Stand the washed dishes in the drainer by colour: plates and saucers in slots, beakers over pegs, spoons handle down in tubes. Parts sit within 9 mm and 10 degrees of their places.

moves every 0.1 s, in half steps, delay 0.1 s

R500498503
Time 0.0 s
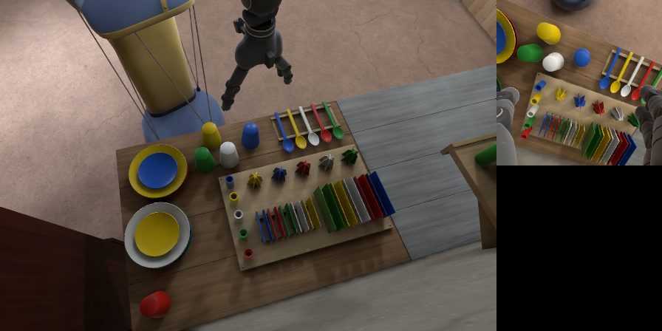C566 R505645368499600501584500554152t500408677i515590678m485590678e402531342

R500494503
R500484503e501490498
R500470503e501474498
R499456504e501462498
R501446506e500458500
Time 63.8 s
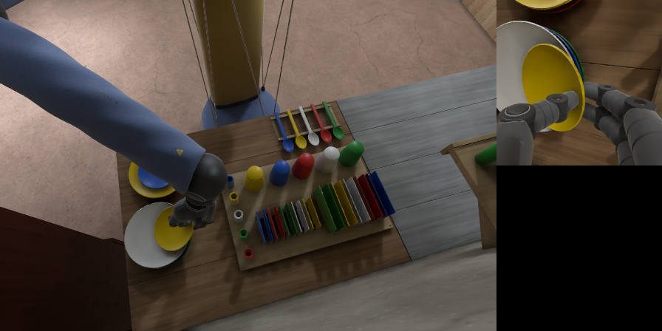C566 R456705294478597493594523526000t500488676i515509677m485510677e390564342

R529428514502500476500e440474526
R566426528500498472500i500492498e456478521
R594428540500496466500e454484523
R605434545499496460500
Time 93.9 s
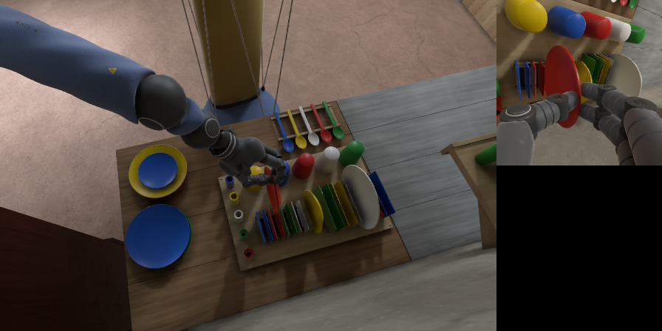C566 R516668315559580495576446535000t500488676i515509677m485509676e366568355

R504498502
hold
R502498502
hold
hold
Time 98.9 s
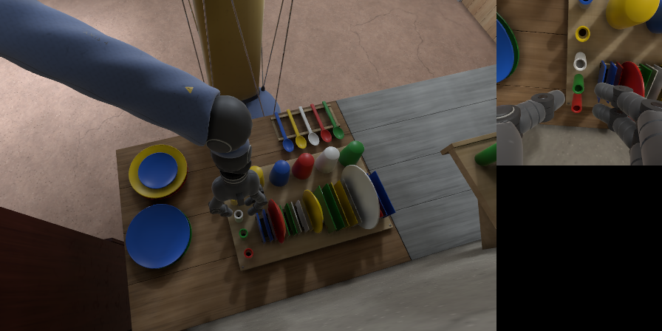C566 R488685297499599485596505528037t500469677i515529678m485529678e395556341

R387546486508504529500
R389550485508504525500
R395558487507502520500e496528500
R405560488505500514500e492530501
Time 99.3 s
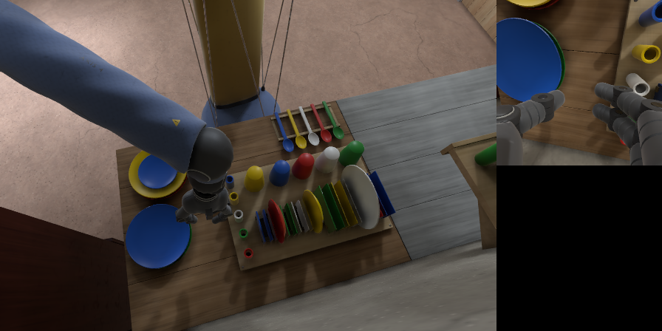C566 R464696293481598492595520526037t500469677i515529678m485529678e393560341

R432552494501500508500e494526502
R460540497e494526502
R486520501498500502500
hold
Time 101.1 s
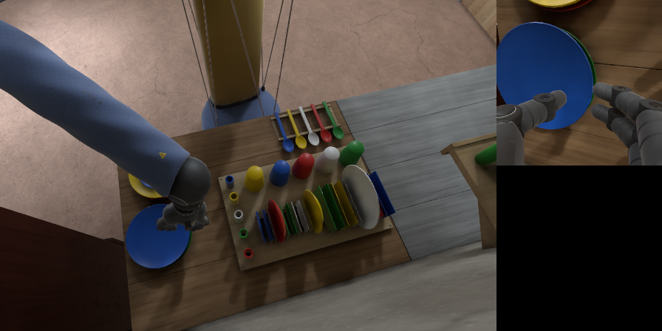C566 R452712292476597494593525526029t500473677i515525678m485526678e394568341

R496542502t500505500i500495500m500495500
R492530501t500505500i500495500m500495500
R494514502t500505500i500495500m500495500
Rt500505500i500495500m500495500
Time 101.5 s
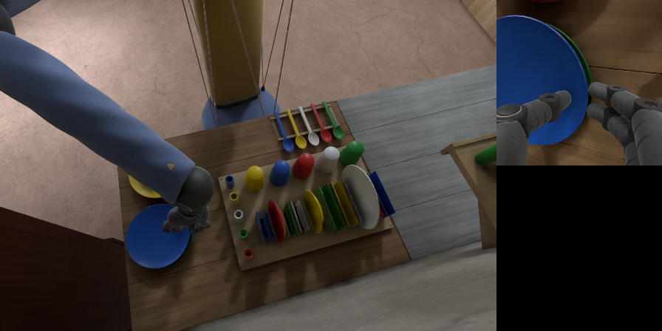C566 R451721292476597494593525526018t500479677i515520678m485520678e395573341

Rt500505500i500495500m500501500
Rt500505500i500495500
Rt500501500i500499500m500499500
Rt500504498i500496498m500495499
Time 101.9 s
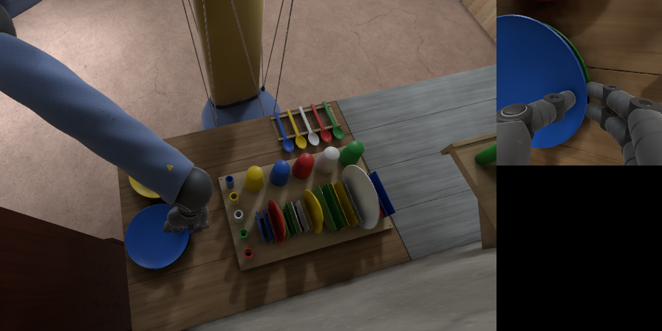C566 R451721292476597493593525526011t500484677i515516679m485520678e394573341

R500498502t500505498i500495498m500494499
Rt500506497i500493497m500494498
Rt500506498
Rt500507497i500493497m500494498
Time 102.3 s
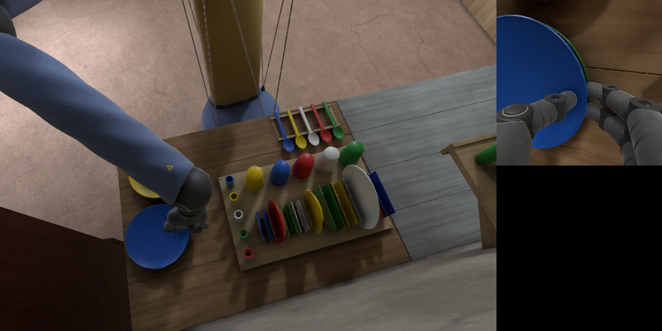C566 R451721292476597493593525526007t500486676i515515678m485516677e394573341

Rt500507497
Rt500508497i500492497m500493498
R502494502e504500498
R500476502t500509497i500491497m500492498e498488500
R496454502e490474503
R486430499500500498500t500511496i500491497m500492497
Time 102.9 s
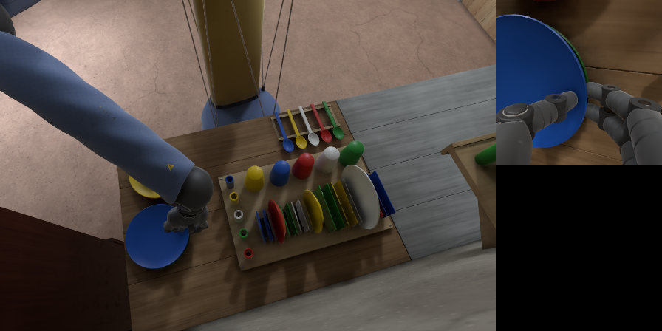C566 R451718292476597493593525526005t500487676i515514677m485514677e393569341

R474416494502500494500t500512495i500491497m500492497
R458412491505500490500i500491497m500492497
R447404486505502484500
R429402483508502476500e388462561
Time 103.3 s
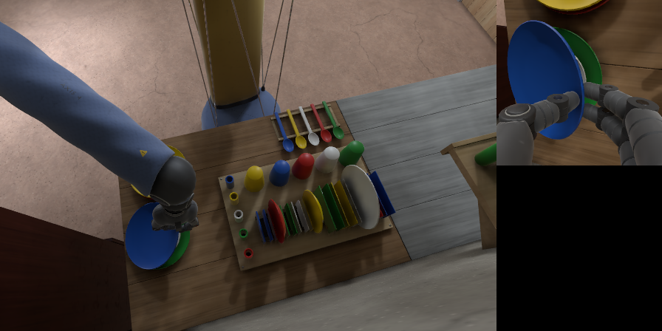C566 R444701290481598495594519526000t500489675i515511677m485512677e378560348

R423402485508500470500e383468570
R464404504506500472500t500511495e412476558
R520406527503500480500e449474537
R571418549501498486500e477480518
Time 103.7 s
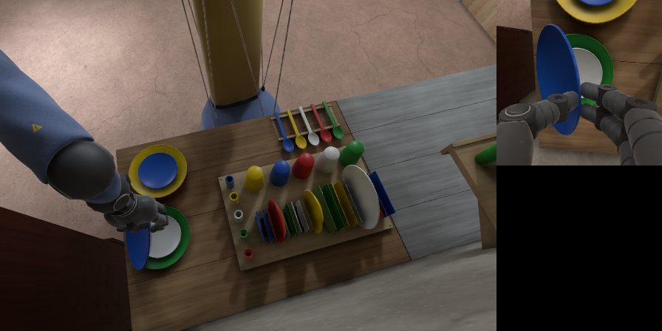C566 R434681289501600499596499527000t500489675i515509676m485510676e359553360

R594430559499498486500e493486508
R604438563499498486500e498486504
R604442565499498484500
R606446565499498482500
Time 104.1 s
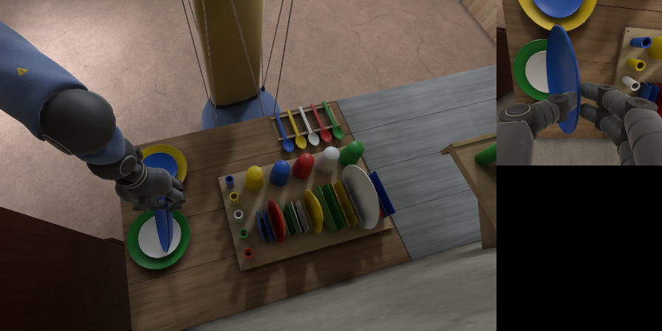C566 R453667301511599498596490528000t500489675i515509676m485510676e357549362

R608448565499498480500e502500498
R610450563499498480500e504494496
R612450564499498478500e508498495
R612452564499496478500e511502493
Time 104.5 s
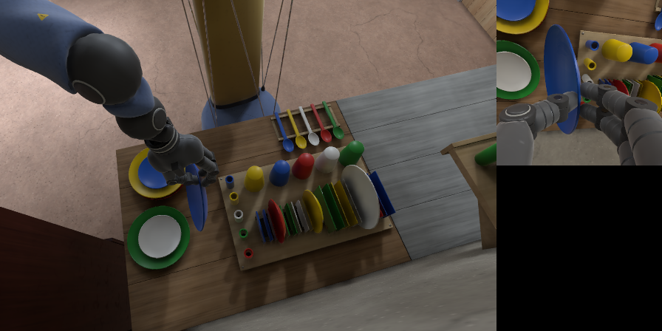C566 R476657314524597497593478529000t500489675i515509676m485510676e359548361

R612454562497496478500e511506491
R614456562497498478500e515508487
R614456562497498478500e523504484
R616458562499498478500e527506480
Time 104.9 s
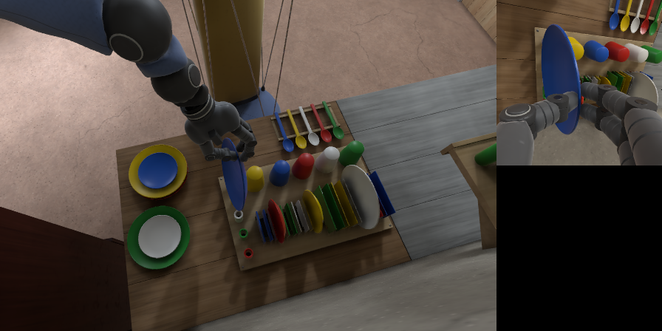C566 R499647327538592496588465532000t500489675i515509676m485510676e364547357

R616460562499498478500e538508476
R618464560499498480500i500495499e546506471
R620464558497498480500e552504469
R620466558497498482500e562506466
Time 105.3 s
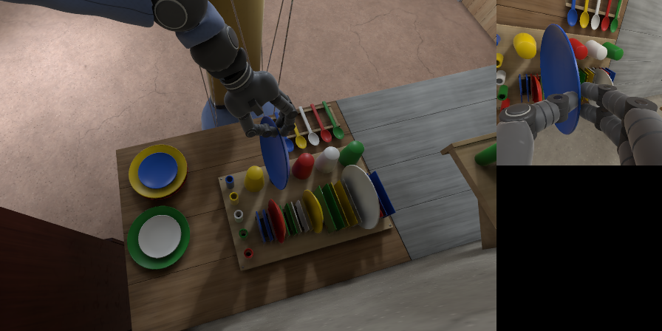C566 R523640339550586496582454533000t500489675i515510677m485510676e375547351

R621468556499498484500e575508463
R623470554499498486500e585502462
R625476552499498490500e599498460
R627478549e615492462
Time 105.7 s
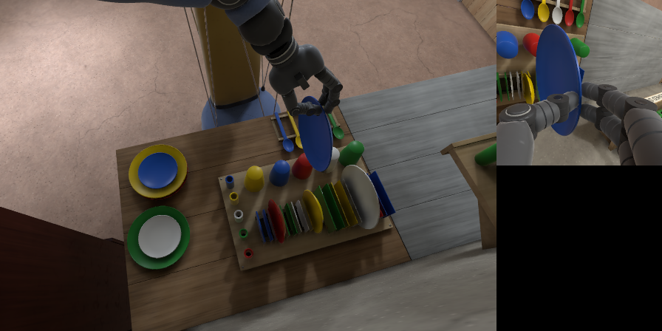C566 R549634350558581495577447535000t500489675i515510677m485510676e395546342

R629482543500500496500t500512495i500493498m500495499e625490466
R630492537e630498471
R629504527e630506477
R620526506i500492497m500493498e617522482
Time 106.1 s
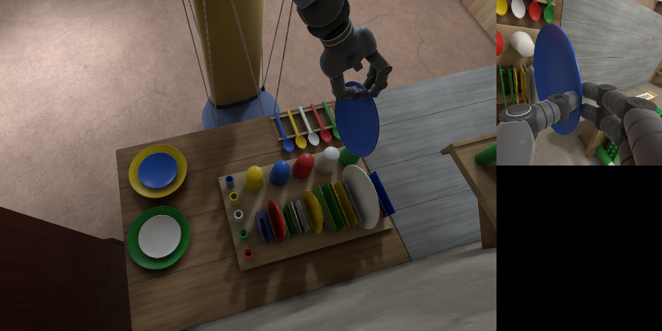C566 R576631358559580496576446535000t500489676i515510677m485511677e424543336

R601546487
R566548474
R532540472
R507522482
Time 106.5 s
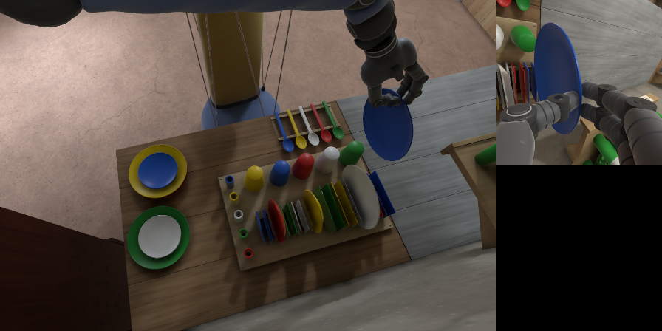C566 R594640355559580496576445535000t500489676i515510677m485510677e439550334

R500508496
hold
hold
hold
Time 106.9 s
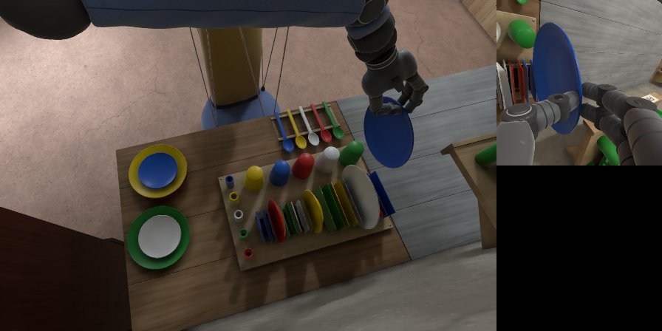C566 R595642353560580495576445536000t500489676i515510677m485510677e439551333

hold
hold
R500498502
hold
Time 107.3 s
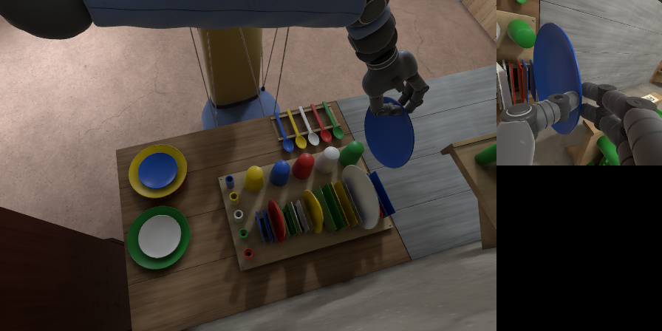C566 R595643353560580495576445535000t500489676i515510677m485510677e439552333

hold
hold
R507510486
R512524469500500498500t500510495i500494498m500495498e498522498
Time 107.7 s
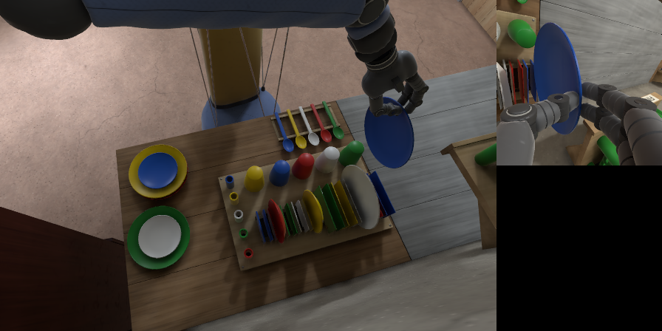C566 R595643353560580495576445536000t500489676i515510677m485510677e439552333

R515536455502500498500t500510496
R515538449502502496500t500509496i500495498m500496498
R518540447
R518538447500500496500m500496499e502538498
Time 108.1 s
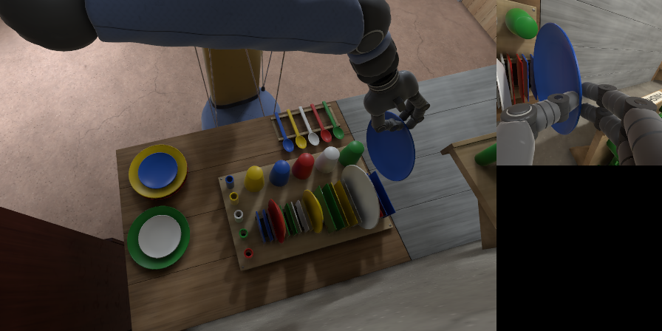C566 R598651343561579496575443534000t500489676i515510677m485511677e439559333

R517532453e508532499
R513532461500500498500i500495499e506526496
R510530475i500496499
R505532482t500508496
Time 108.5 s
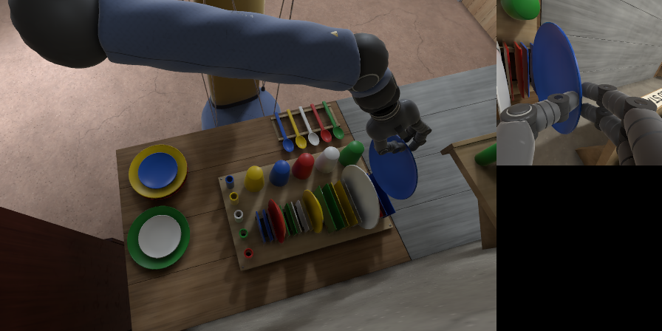C566 R601658332563578497574442534000t500489676i515510678m485511677e441564333

R503534486
R503534486
R503528490498502506500
R501522492497504512500
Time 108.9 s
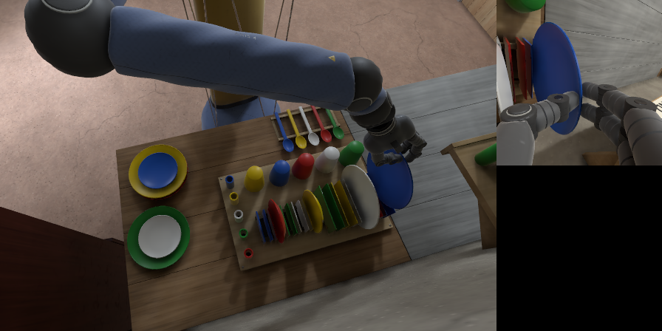C566 R602666329563578497574442534000t500489676i515510678m485511677e443569333

R504518494495506520500e558472502
R506518496492508528500e578460505
R510514497490508531500
R508516497490508533500
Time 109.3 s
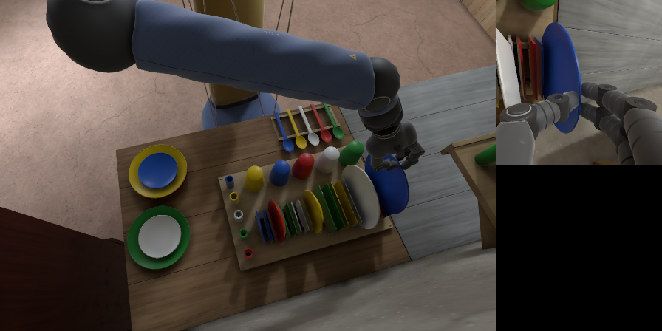C566 R602671327550586491583455533000t500489676i515510678m485511677e457562334

R508512495490508531500
R508518497492506532500
R508518497492508532500
R510516497490508531500
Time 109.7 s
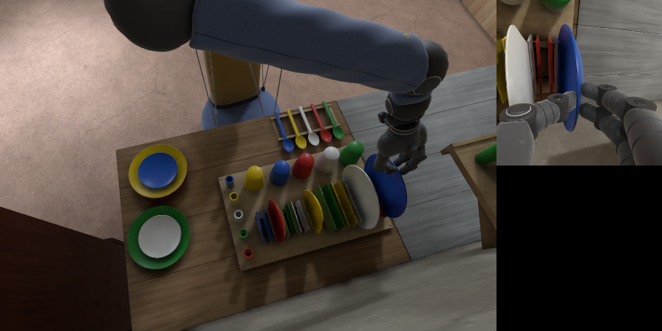C566 R603675325530594484592476530000t500488676i515510678m485510677e477557338

R508512499492506524500
R506506500
R500506500
hold
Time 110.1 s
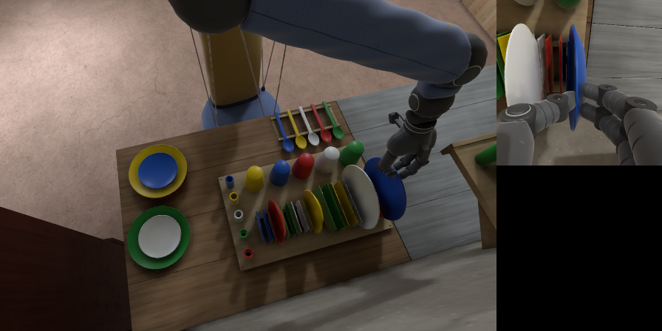C566 R604677324517596480595489528000t500488676i515510677m485510677e487556341

hold
hold
R504498504500500500500
R502498504
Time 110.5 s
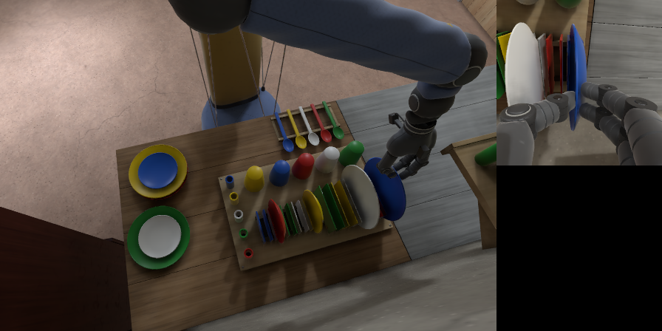C566 R604677324517596480595489528000t500488676i515510677m485510677e487556341

hold
hold
hold
hold
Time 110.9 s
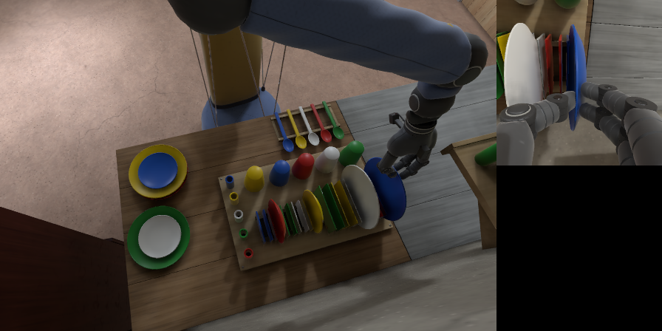C566 R604677324517596480595489528000t500488676i515510677m485510677e487556341

R502498502
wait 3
Rt500508497i500497499m500497499
R500500504t500504499i500499500m500499500
R500504504498500504500t500499500i500501500m500501500
R500506504t500498500i500502500m500502500
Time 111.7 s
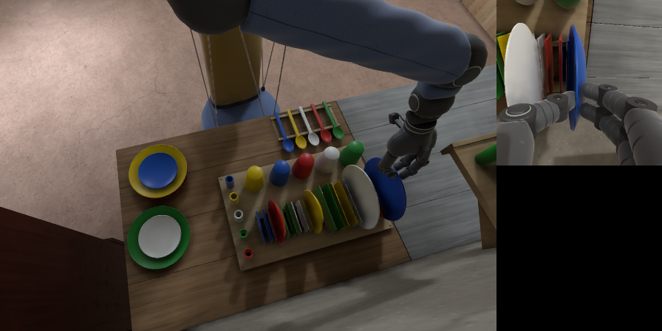C566 R604677324517596479595489528001t500487677i515511677m485511677e487556341

Rt500497499i500503500m500503500
Rt500496499i500504500m500504500
Rt500490499i500511500m500511500
Rt500485500i500516500m500516500
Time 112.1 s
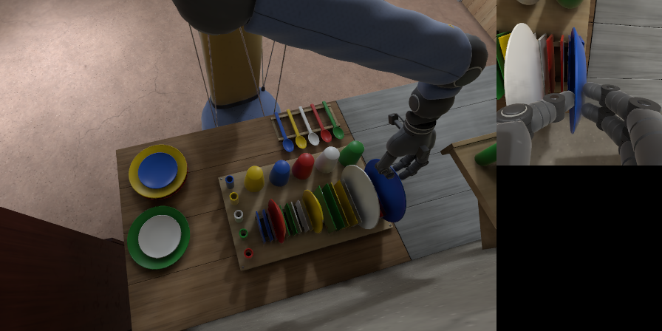C566 R604678324516596479596490528012t500481676i515516677m485516677e488556341

Ri500513501m500513501
hold
hold
hold
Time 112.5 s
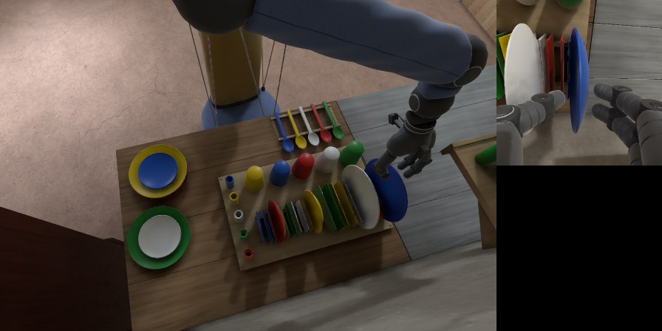C566 R604678324516596479596490528037t500469676i515529678m485529678e488556341

R500496502i500501500m500501500
R498476506
R491450511
R465434508
R434436500e433458486
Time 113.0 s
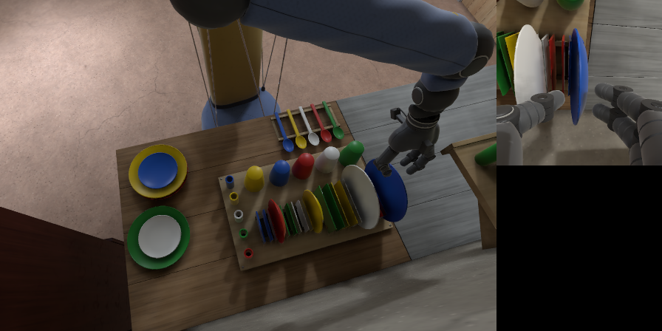C566 R601670325516596479596490528037t500469676i515530678m485529678e483551340

R403456484502500502500e409468480
R381482474502500506500e401484479
R372502469503500508500e403490484
R372510469503502510500e409492488
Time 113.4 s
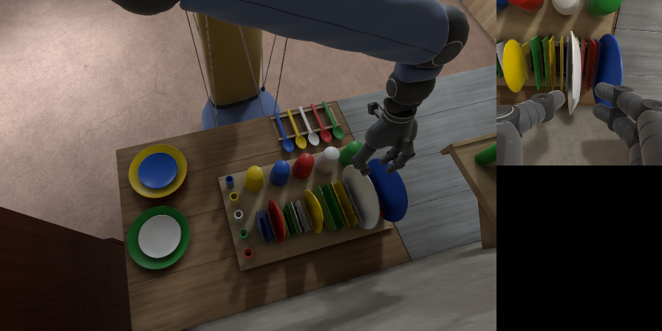C566 R577665320514597480596492528037t500469676i515530678m485529678e463545336

R374512470503502512500e410498490
R374512471503500512500e414502492
R374516471503500514500e418498497
R374516472503502514500e424500499
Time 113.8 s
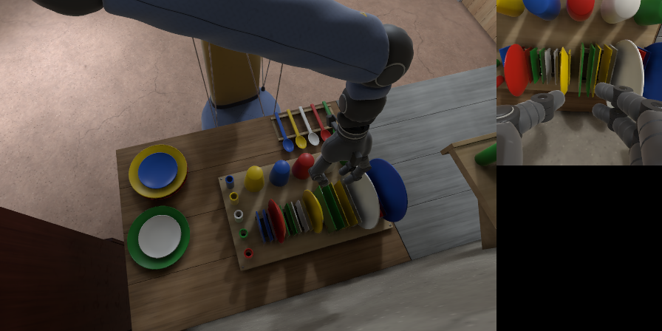C566 R550668313506598482596499527037t500469676i515530678m485529678e444543335

R374516471503502514500e428502501
R376518470503502514500e432500503
R376520472503502516500
R376518472503502516500
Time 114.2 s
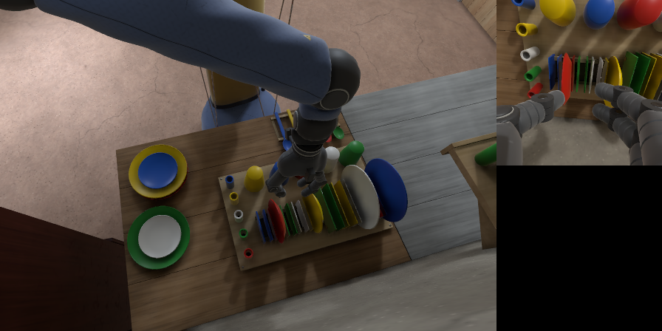C566 R523672306496599484596508526037t500469676i515530678m485529678e428543336

R376518472503502516500e439506506
R376520472503502516500e445506506
R378522472503500516500e445506508
R376522472503500516500e447510509
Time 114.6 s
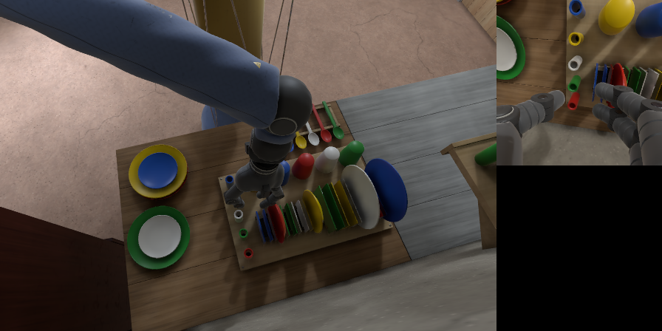C566 R496677300486598486595517526037t500469676i515530678m485529678e415544337

R376522472503502514500e445512510
R376524472503502514500e449512511
R376526472503502514500e451516511
R378524472501502514500e453516511
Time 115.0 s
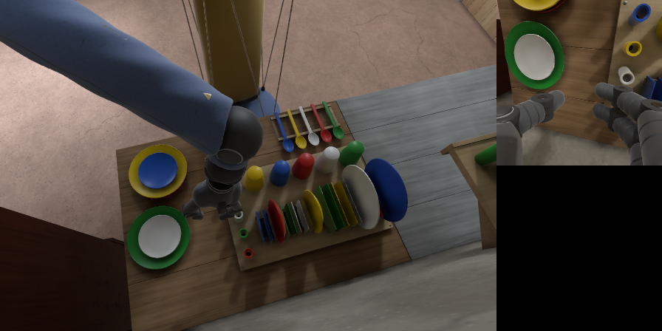C566 R469683293476597489593526525037t500469676i515530678m485529678e403545340

R378526472501502512500e455518511
R376528472501500512500e453518513
R376528472501500510500e449524515
R378532472501500508500e449522517
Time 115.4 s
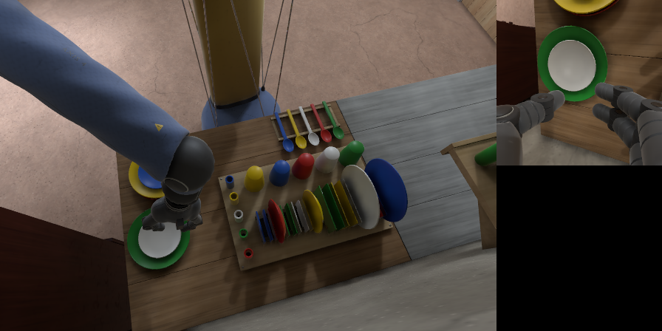C566 R442689286469595491591532525037t500469676i515530678m485529678e391548343

R382534472e445532518
R387534474498500504500e432554524
R411532482
R439530490
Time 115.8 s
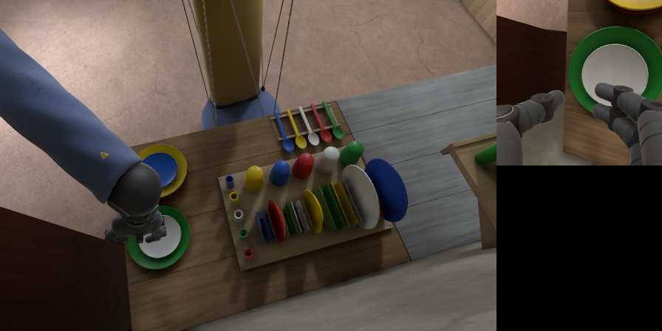C566 R419697281467594492591534525037t500469676i515530678m485529678e379556348

R474516494498500500500
hold
hold
hold
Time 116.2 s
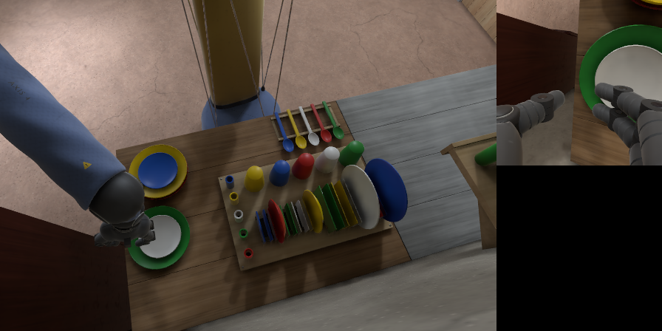C566 R415700279467594491591534525037t500469676i515530678m485529678e377558349

hold
hold
hold
R502494502
